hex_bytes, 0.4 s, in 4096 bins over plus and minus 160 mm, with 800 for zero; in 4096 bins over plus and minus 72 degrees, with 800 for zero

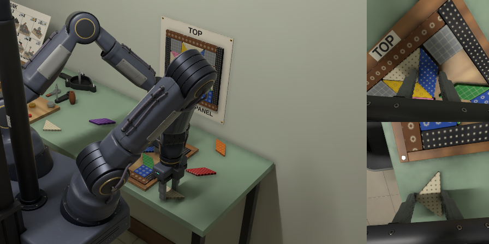R 5 973 1118, 0 100 0, 64 0 77, 47. L -46 963 1353, 0 100 0, 14 0 -99, 40. Camera 991, 3 54 84, 100 -5 0

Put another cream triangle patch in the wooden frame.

8FA8C366B80080296E9DB69368D68E8017FE7D5936
